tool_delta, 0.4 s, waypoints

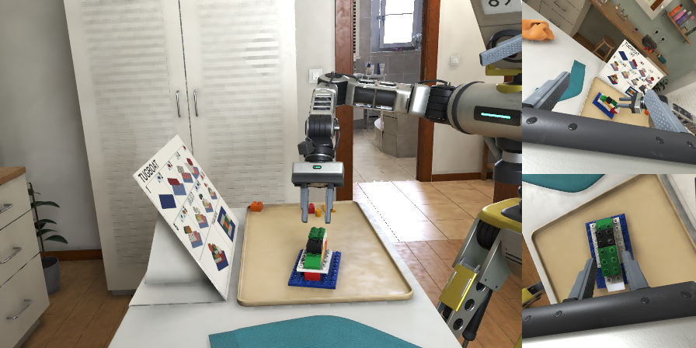R 103 349 919, -12 86 -50, -97 0 24, 39. L 355 48 659, -93 36 7, -9 -42 90, 110. Base. Camera 1263, -1 26 97, 100 5 0

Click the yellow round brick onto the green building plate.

R361518432500522500500 L500500500 B500500500
